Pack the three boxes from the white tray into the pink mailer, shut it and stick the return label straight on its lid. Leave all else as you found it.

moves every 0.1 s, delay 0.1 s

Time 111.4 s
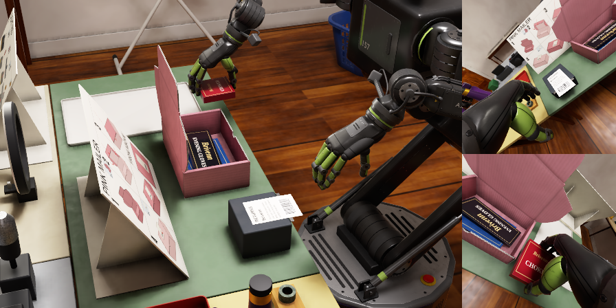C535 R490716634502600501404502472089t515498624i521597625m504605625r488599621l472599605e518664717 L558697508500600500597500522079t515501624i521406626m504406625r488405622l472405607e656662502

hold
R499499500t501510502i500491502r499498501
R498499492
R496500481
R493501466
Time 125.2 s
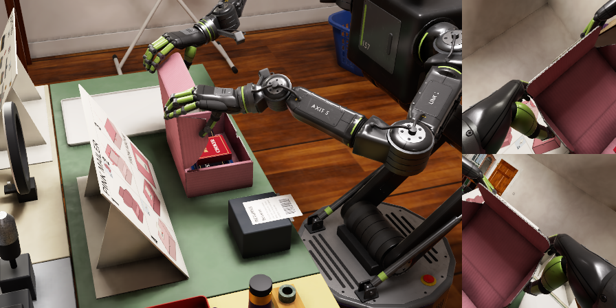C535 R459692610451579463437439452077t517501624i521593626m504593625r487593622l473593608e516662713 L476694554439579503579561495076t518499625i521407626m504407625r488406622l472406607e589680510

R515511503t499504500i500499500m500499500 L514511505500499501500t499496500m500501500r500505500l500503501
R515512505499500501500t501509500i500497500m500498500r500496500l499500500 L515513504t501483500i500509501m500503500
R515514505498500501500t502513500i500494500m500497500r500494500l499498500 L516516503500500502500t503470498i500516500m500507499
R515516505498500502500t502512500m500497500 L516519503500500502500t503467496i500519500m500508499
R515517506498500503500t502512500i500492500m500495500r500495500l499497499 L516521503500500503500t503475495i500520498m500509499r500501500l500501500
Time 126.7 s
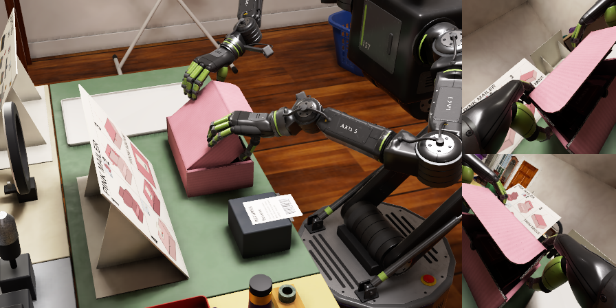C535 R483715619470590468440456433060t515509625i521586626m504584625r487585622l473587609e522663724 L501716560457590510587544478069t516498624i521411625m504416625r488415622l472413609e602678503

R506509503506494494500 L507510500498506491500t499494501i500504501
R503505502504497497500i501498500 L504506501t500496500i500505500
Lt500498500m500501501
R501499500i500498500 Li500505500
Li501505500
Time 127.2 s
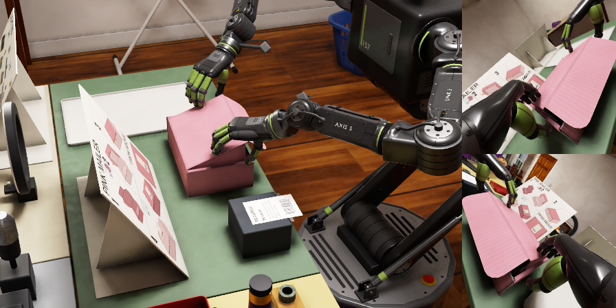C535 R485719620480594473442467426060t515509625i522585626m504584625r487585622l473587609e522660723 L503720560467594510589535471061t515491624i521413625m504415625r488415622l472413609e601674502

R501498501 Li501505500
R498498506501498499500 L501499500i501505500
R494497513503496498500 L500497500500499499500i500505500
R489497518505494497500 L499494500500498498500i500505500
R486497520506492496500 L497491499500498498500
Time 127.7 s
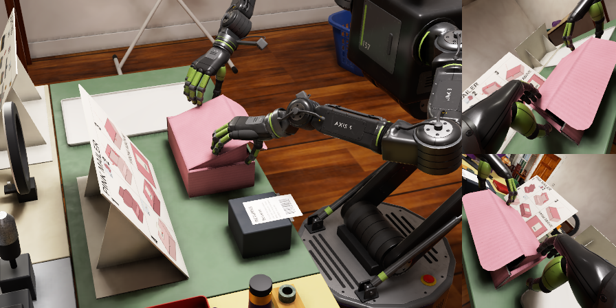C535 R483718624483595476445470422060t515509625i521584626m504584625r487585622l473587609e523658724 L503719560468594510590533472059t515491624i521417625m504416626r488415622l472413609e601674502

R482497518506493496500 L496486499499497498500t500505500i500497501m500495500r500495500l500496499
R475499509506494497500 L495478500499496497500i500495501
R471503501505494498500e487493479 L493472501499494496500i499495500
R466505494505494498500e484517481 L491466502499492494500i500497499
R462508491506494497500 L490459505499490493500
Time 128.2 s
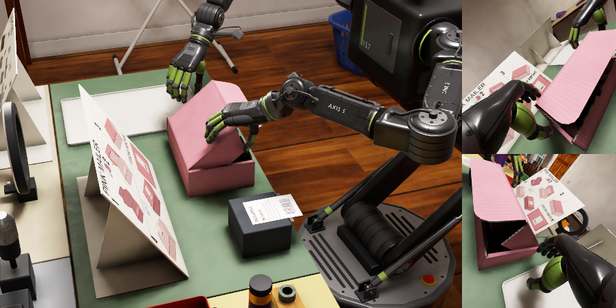C535 R470719629491598484453482414060t515509625i521584626m504584625r487585622l473587609e521646719 L500709560474596506594527479068t515495624i521412626m504411626r488410622l472410608e597669504

R461510488505494497500 L489456514499488492500e470470517
R464510484504494498500 L489458525499484491500i500499500e461464527
R472512481504496498500 L488468537499482492500
R480513478504498499500 L487481546500482493500
R491511477 L487491551500483494500
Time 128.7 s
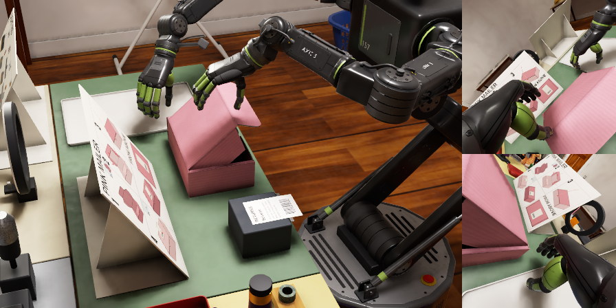C535 R451726621498600493461493408060t515509625i521584626m504584625r487585622l473587609e511658701 L493690573488599500599512506069t515496624i521411625m504411626r488410622l472409608e579653515

R503509478501500500500 L486499552500484495500
R510505483 L489502544500487497500e469492548
R511502489 L493502531500491498500
R508499494 L497500516501495500500
R505499496
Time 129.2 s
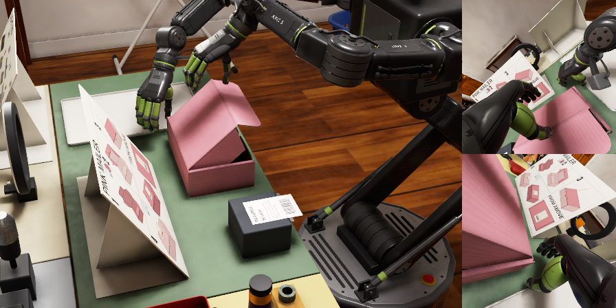C535 R453730612498600494461494408060t515509625i521584626m504584625r487585622l473587609e509660692 L487690595496600498596505529069t515496624i521411625m504411626r488410622l472409608e560648540

L500499499500500500500
L501499499
hold
R503498501 L504502501
R507497501501501500500 L507506501
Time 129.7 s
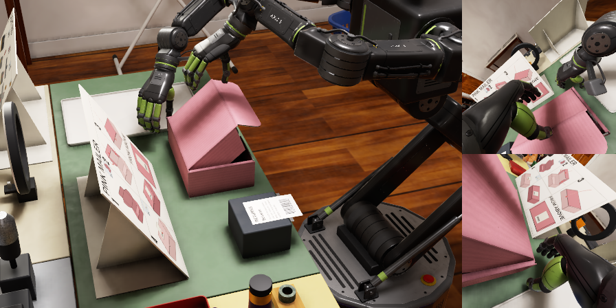C535 R454730612498600494461494408060t515509625i521584626m504584625r487585622l473587609e509660691 L487690595496600498595505530069t515496624i521411625m504411626r488410622l472409608e559648541

R512497501e501490503 L512512501500501500500
R516496502e503486507 L517518502
R517496502e503487507 L517521502501501499500
R514497502501501500500e502492505 L513521502501501499500
R508498501e501496502 L507519501
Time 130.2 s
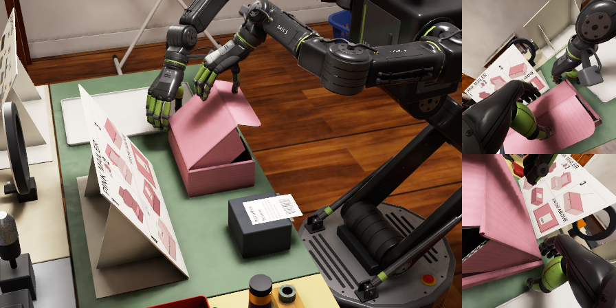C535 R460729613498600495460495408060t515509625i521584626m504584625r487585622l473587609e510654694 L493699597496600499596504528069t515496624i521411625m504411626r488410622l472409608e560652538

R504499500500500500500 L502518499t500499500i500502500m500501499r500501500l500502501
L499516498t500495500i500503500r500503500
L498514498500500501500t501484500i500508500m500504499r500506500l500502501
L498512498499500503500t501486500i500506500m500503500l500504500
L497510498498500505500t500494500i500501500m500501500
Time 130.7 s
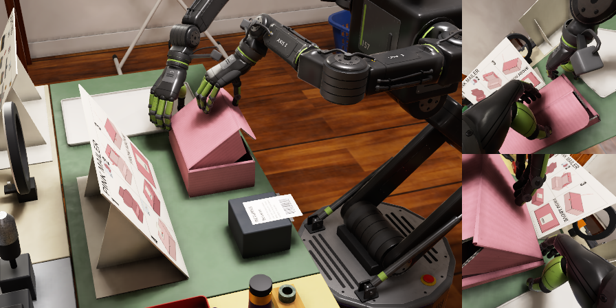C535 R461729613498600495460495409060t515509625i520585626m504584625r487585622l473587609e510653695 L493709597495600499596505528058t515490625i521418625m504415625r488415622l472413609e559657538

L498509498498500506500m500499500
Ri501498500 L499509499498500508500
L500509499498500510500
Ri502498500 L502510499497500511500
L504511499497500510500t501493500e500505500
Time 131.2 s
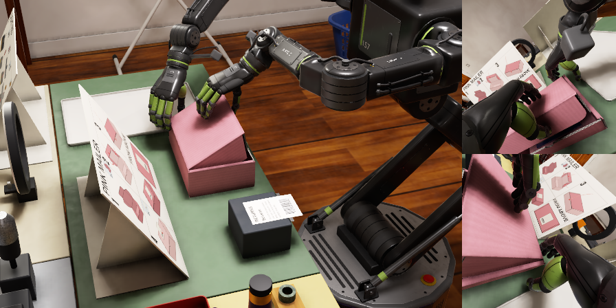C535 R461729613498600495460495409060t515509625i521585625m504584625r487585622l473587609e510653695 L493714596481598494594520527064t515494624i521416625m504414625r488416622l472415609e560661537

L504511500498500509500t501492500
L505510501498500507500t501491500i500501500m500501500
Ri501497500 L506510501498500505500t501486500i500505500m500504500r500504500l500504500
L505510501500500500500t501498500i500499500m500502500r500499500l500498500
L504507500503499493500t501501500m500500501r500497500
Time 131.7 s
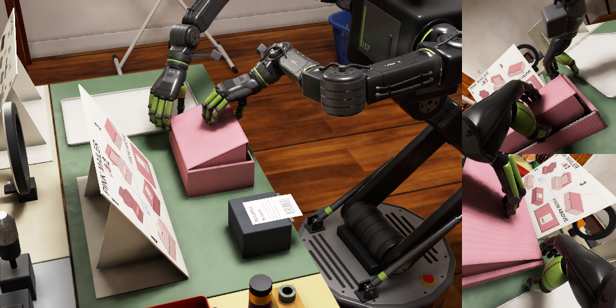C535 R461729613498600495459495409060t515509625i521585625m504584625r487585622l473587609e510654695 L495719597473596492592529526058t514490624i521417625m504416625r488418622l472416609e560664537

L504505500504500487500t501504500i500495500m500497501r500495500l501495500
Ri501496500 L504506500504500485500t501500500
L504507501504500488500t500503500i500496500m500495500r500496500l500497500
L505510501503500491500t500501500i500499500m500497500r500499500l500499500
L505510500502500494500t500502500i500499500m500495501r500498500l500498499e499501502
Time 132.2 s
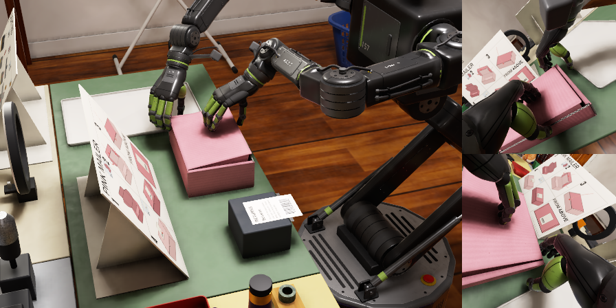C535 R461729613498600495460495409060t515509625i521584625m504584625r487585622l473587609e510654695 L497723598491600498596509528068t515495624i521412625m504412625r488412622l472410609e560665537

L504510500e499501502
L502507500e500503500
L502506500r500499500l500499500e500506501
L502506500
Lm500499501
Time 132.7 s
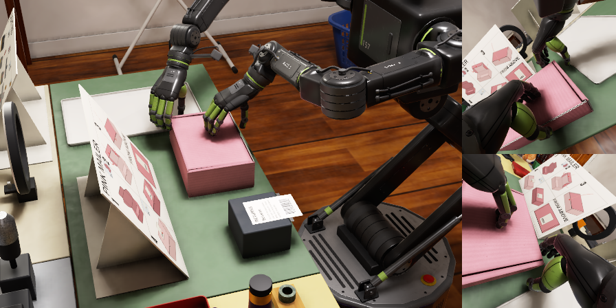C535 R461728613498600495460495409060t515509625i521584625m504584625r487585622l473587609e510653695 L498725598494600498596507528070t515496624i521411625m504409625r488410622l472408608e559666537

Ri501498499
Li500499500m501499502
Ri501499500 Lt500498500i500501500m501500502r500501500l500501500
R501497500 L505500497500501498500t500487500i500512500m500512501r500512500l500512501
R501495500i500497500m500499500r500499500 L510492494500502500500l500513501
R500492501t500511500i500499500m500488500r500488500l500489500 L518486484499502505500t500488500i500512500m500512500r500512500l500512500
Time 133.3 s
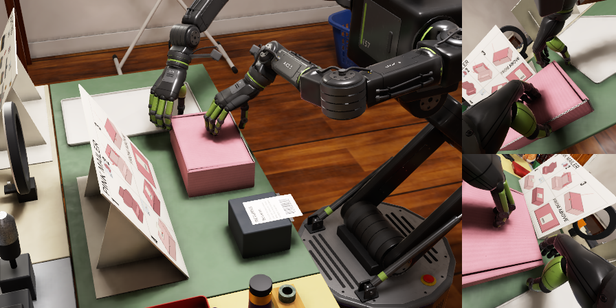C535 R461729613498600496460495409060t515509625i522584625m504584625r487585622l473587609e510653695 L499725597493600498596507527057t515488624i521418625m504415626r488417622l473417609e560666537

R500487503i499500500 L526484470497502512500t500490500i500512500m500513499r500512500l500511500
R499483505t500510500m500489500r500489500l500491499 L532488459496501516500t500491500i500510500m500513500r500511500l500505500e530497461
R499481506500499500500t500504500e500499503 L534491454495500519500t500493500m500505500r500506500l500504500e536499459
R500481506500498500500t500504500l500496500e502495506 L534493453495500520500t500497500m500504500r500502500l500503500e541504459
R502482506500498500500t500501500i500498501l500498500 L534494453495500519500t500501500m500501500r500501500e548509461
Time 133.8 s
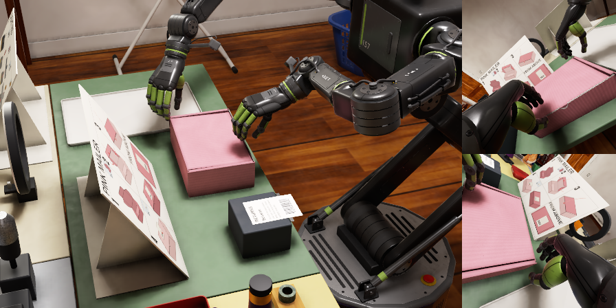C535 R460720616498600496461495408040t515521625i521583625m504570625r487570622l473574609e511650699 L515718576463593490590538523027t515474624i521433625m504431626r488433622l472429609e578665515

R504482504500498500500t500505498i500495500m500498499l500498500 L534496452495500519500t500494498i500505499m500504499e554511465
R507483504501497500500t500502500i500494500m499500500 L534500451494499520500t500499500i500501500m500501500e559513468
R510483504501496500500t500501500i500488500 L533503451494499521500t500493498i500503499m500502499
R513484504500495500500t500503500i500499500m500499500 L531506452494500521500t500501501i500498500m500499500e574520479
R514485503500495500500t500501500i500496500m501500500 L531508451493500521500e578520487
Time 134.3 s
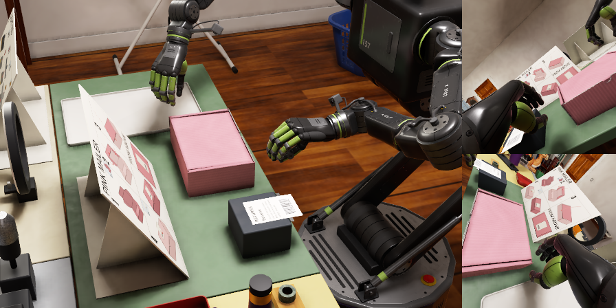C535 R463712618498600496466496406032t515524624i521573626m503569625r487570622l473572609e513647702 L530717552435574482571567519019t515470623i521436625m504434625r488433622l472431609e604670501

R514486502501496500500t500499500i500496500 L531511450492499521500e568514495
R513488502501496500500m500501500 L528514453492499520500
R510490502500497499500t500499500 L522517458493500519500
R507493502500498499500 L514521468494501517500
R505495501 L506523479496501513500
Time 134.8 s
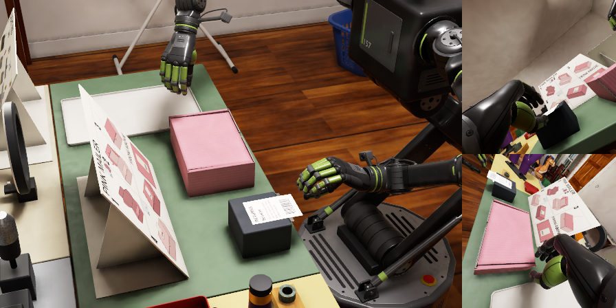C535 R470706619499600497473496404030t515524624i521569626m504569625r487570622l473572609e515644706 L544725526412540473539592508023t515473624i521434625m504433625r488433622l472431609e634678499

R503497501500499500500 L500517490498500508500
L499507497
L500500500
hold
hold
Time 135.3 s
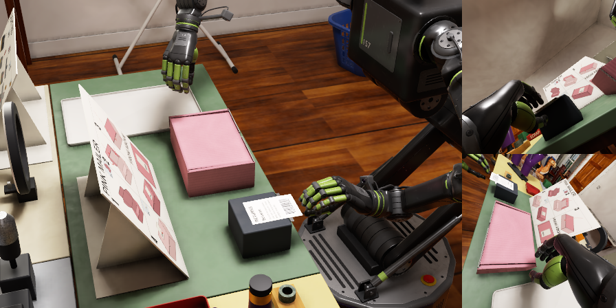C535 R471705619499600497474497403030t515524624i521569626m504569625r487570622l473572609e515644706 L544730523410533473533594506023t515473624i521434625m504433625r488433622l472431609e631682499

L497497500499500501500
L492494500499500502500
L486493499
L483495497t500498500m500501500r500502500l500502500
L484497497t500495500i500503500m500504500r500506500l500506500
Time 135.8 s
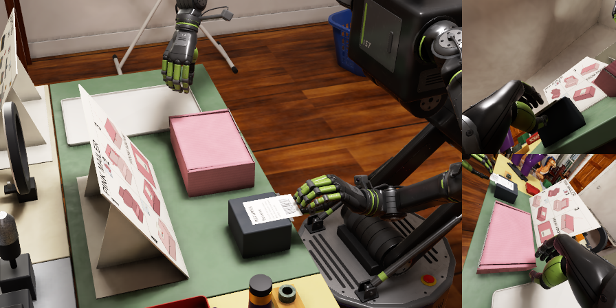C535 R471705619499600497474496403030t515524624i521569626m504569625r487570622l473572609e515644706 L540728522409531473531595505023t515472624i521434625m504433625r488433622l472431609e629682499

L489498497t500495500m500504500
L495499499t500495500i500503500m500505500r500506500l500506500
Lt500495500i500503500m500505500r500506500l500506500
L500499501t500496500i500503500m500505500
Lt499495500i500504500m500505500r500506500l500506500
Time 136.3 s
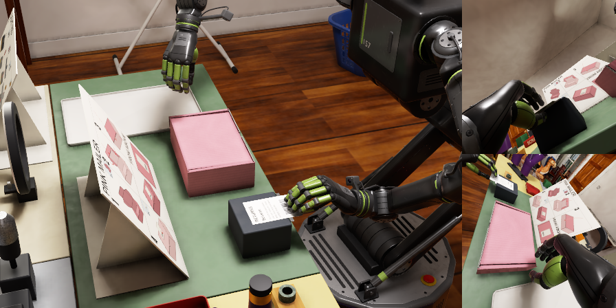C535 R471705619499600497474496403030t515524624i521569626m504569625r487570622l473572609e515644706 L536728521409532473531595505009t516464625i521439625m504441625r488443622l472441610e627683499

Lt499495500i500504500m500505500r500506500l500506500
Lt500495500i500504500m500505500
Lt500495500i500504500m500505500r500501499
Li500504501m500501500r500501499
Lt500499499i500504500m500500499
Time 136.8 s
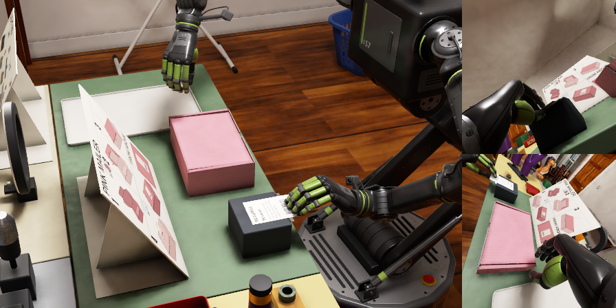C535 R471705619499600497474496403030t515524624i521569626m504569625r487570622l473572609e515644706 L536728521409531473531595505000t515460625i521444625m504446626r487448622l472447610e627683499

Lt500497499m500502499l500502500
Lt501493498m500504499l500503500
Lt501488496i499504498m501505499
L501498500t502486495i499505497m501505498r501502499
L501493500i499506497
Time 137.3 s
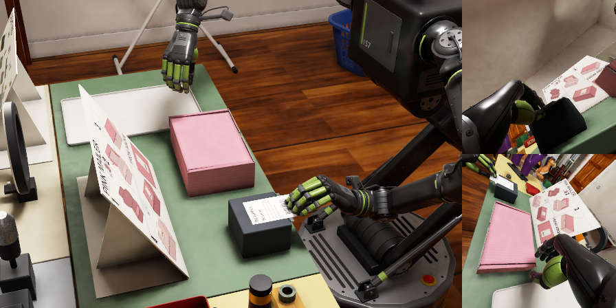C535 R471705619499600497474496403030t515524624i521569626m504569625r487570622l473572609e515644706 L536728521409531473531595505000t515459625i521446626m504446626r487448622l472450610e627683499

L501486501t501488496
L501476501500500501500r500502499
L500468504
L497464515500501501500
R500499500 L492465528500502501500
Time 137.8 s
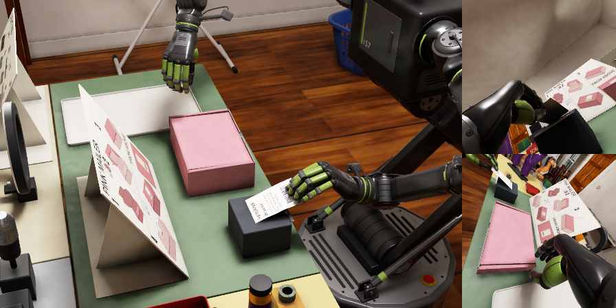C535 R471705619499600497474496403030t515524624i521569626m504569625r487570622l473572609e515644706 L535715524409531473531595505000t515457624i521446625m504447626r488450621l472450610e632677498

R499500500500499500500 L484472538500502500500
R499501499500497500500 L477482544e463509503
R499501498500497500500 L471491547500501500500e450515508
R498501498500497500500 L468496549e444519514
R498501499500496500500 L468499549500500499500e444521520
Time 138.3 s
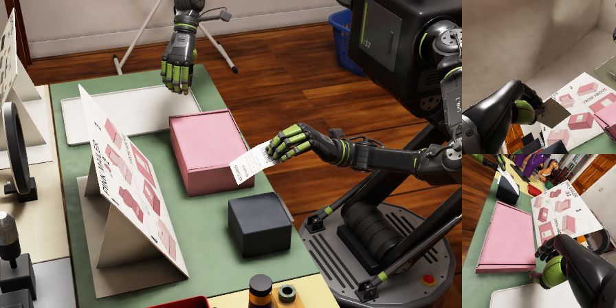C535 R470706618499600497477497403030t515524624i521569626m504569625r487570622l473572609e514645705 L523706544408531475531595505000t515457624i521446625m504447626r488450621l472450610e618681500

R499501499500496500500 L468499549e446520525
R499500498500497500500 L468498548501500499500e449518530
R499500497500496500500 L468498548501500499500e452515534
R499501496500496500500 L468498548e455514537
R499503493500495500500 L469499547500500499500e460512539
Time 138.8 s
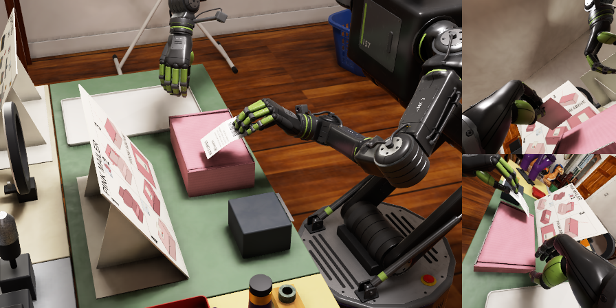C535 R469707617500600497485497401030t515524624i521569626m504569625r487570622l473572609e513647703 L504706570409533475533594505000t515457624i521446625m504447626r488450621l472450610e589691514

R497508484501491500500 L474500545e466511539
R496513473502486500500 L480500541e473509536
R497515469502486500500 L488502531e482508528
R498512473501488501500 L494501521e489505519
R500506485501493501500 L499500510
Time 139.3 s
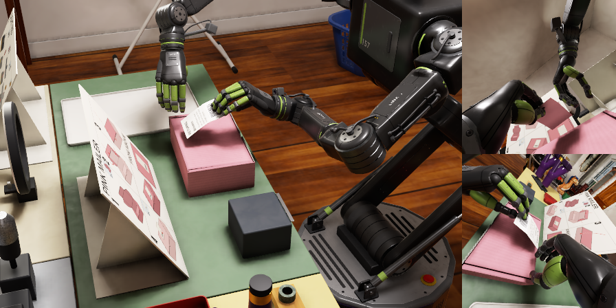C535 R467713606501600499505499400030t515524624i521569626m504569625r487570622l473572609e509653689 L492707591409534475533594505000t515457624i521446625m504447626r488450621l472450610e572697533

hold
hold
hold
hold
R501499499 L500499499
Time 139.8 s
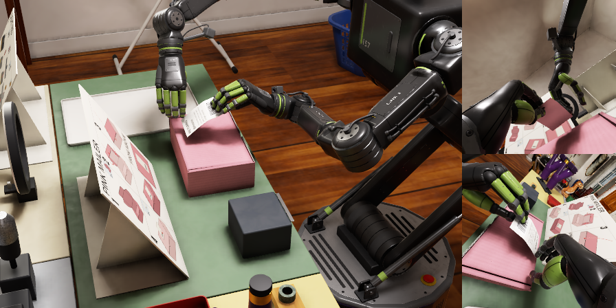C535 R466714604500600500509500400030t515524624i521569626m504569625r487570622l473572609e508655684 L492707593409533475533594505000t515457624i521446625m504447626r488450621l472450610e570698536

hold
L501499499t500490496m500505497
hold
hold
hold
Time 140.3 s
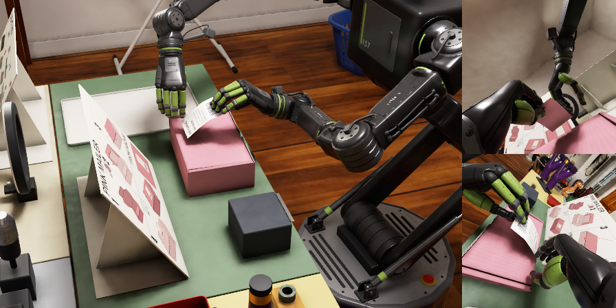C535 R466715603500600500509500400030t515524624i521569626m504569625r487570622l473572609e508655684 L492707593409533475533594505000t515457624i521446625m504447625r488450621l472450610e570697535

L503504500499501499500
L505511501498501498500
L506517502498501497500
R502499499 L507520503499501495500
R506501492 L506519502500501494500e502504501
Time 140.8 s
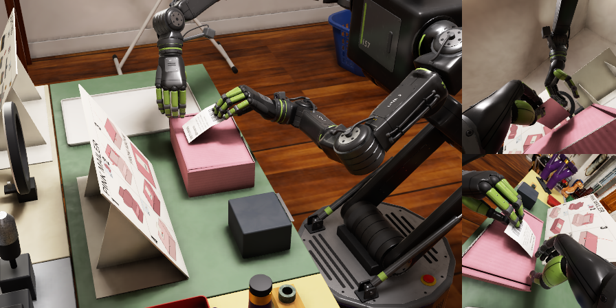C535 R466715603500600500509500400030t515524624i521569626m504569625r487570622l473572609e508655684 L494713594410536476537593502000t515457624i521446625m504447625r488450621l472450610e572699535

R512504483499500500500 L505516501501500494500
R518508473498500500500 L504512500501500494500
R521511469498500500500e499503484 L504510500501500494500
R517513476498500500500 L503506500501500496500
R511513487 L502502500501500497500
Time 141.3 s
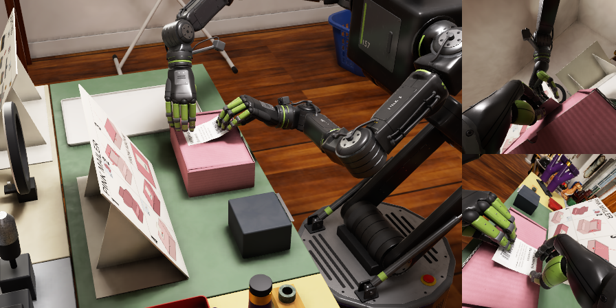C535 R474719592500600498509498400030t515524624i521569626m504569625r487570622l473572609e507656679 L496721594415547477547588504000t515457624i521446625m504447625r488450621l472450610e573702536

R505511495 L501500500
R502508499
hold
hold
R501503500
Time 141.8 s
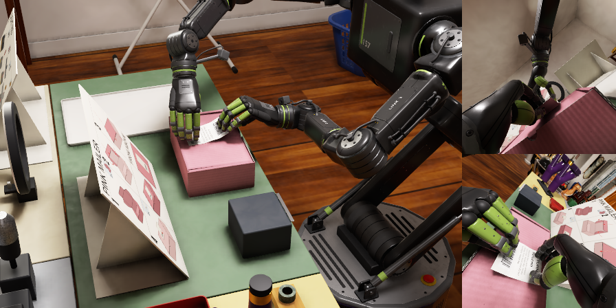C535 R476723590500600497509497400030t515524624i521569626m504569625r487570622l473572609e507658677 L496722594416548477549587504000t515457624i521446625m504447625r488450621l472450610e573702535

hold
hold
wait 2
R502503501 Lt499490497m500504498
hold
hold
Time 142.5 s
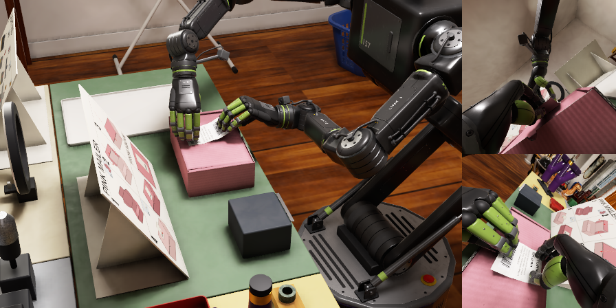C535 R476723590500600497509497400030t515524624i521569626m504569625r487570622l473572609e507658677 L496722594416548477549587504000t515457624i521446625m504447625r488450621l472450610e573702536

hold
R501503501 Lt500495498i500503499m500502499
Rt500500501 L500499500501500499500t501500500i500501500m500501500
L499498499501500497500t500502500i500498500m500498500r500498500l500498500
L498498499501500496500t500504500i500496500m500496500r500495500l500495500
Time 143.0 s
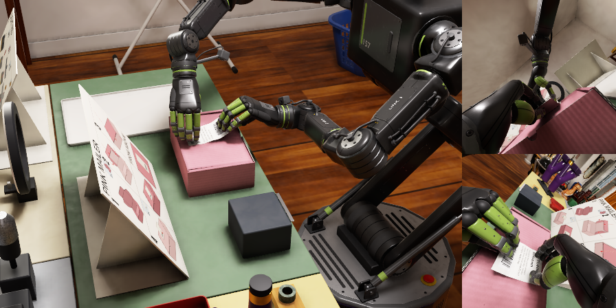C535 R476723589500600497509497400030t515524624i521569626m504569625r487570622l473572609e507658677 L496722594416549477549587505000t514458625i521445625m503447626r488450621l472450610e573702535

L497497499501500495500t500512500i500488500m500490500r500492500l500486500
L497497499502500494500t500516499i500491500m500490500r500488501
L497497499502500491500t500514499r500490501l500493500
L496497499502500489500t500510499l501494500e496490497
L496498499503500488500r500497500e495489497
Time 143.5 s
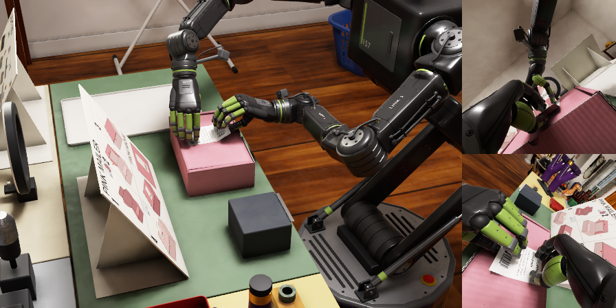C535 R476723590500600497509497400029t515525625i521569626m504569625r487570622l473572609e507658677 L494721594422559479559581507021t515472624i521435625m503436625r488437622l472436610e573700534

Rt499499500 L497498499504500487500e496490497
L499498499504500486500t500504501m501500500
Rt500499499 L500498500503500487500
L503498501502500490500t499503501
Rt499499500 L505497502502501493500t499502502
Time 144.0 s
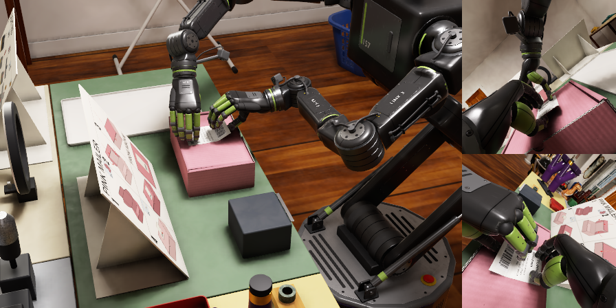C535 R476723589500600497509497400030t515524624i521569626m504569625r487570622l473572609e507658677 L493721593438577483576564512024t516475623i521435625m504435625r488434622l473432610e570694533

L506497502501501496500
L505497501501500498500t499501501
hold
Rt497499500 Lt500499500
Lt500497500
